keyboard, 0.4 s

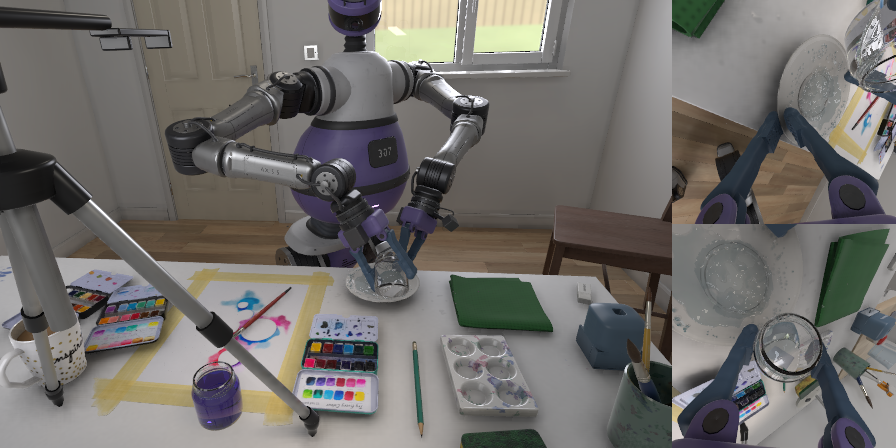R 92 404 650, 49 83 -26, 75 -56 -35, 63. L 128 447 763, -39 81 -43, -54 -58 -61, 3. Camera 1211, -1 41 91, 100 3 0

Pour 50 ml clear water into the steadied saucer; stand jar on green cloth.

R> d76 r13 s1 i26 e10 l6 x10 L> x3
